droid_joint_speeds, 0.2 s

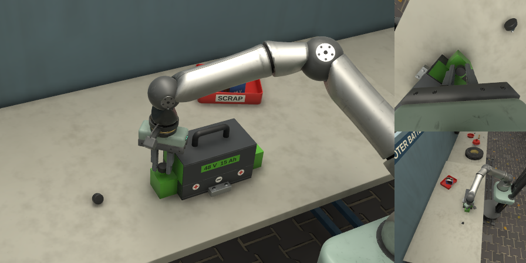R joints -13 59 62 77 -52 74 -63, 464 448 923, 0 0 -100, 64 77 0, 25. Torso joints 493. Camera -519 916 1918, 68 -39 -63, -45 -89 6

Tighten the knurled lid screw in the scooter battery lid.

[-0.12, -0.13, -0.30, -0.04, 0.24, -0.15, 1.84, 0.82, 0.007]
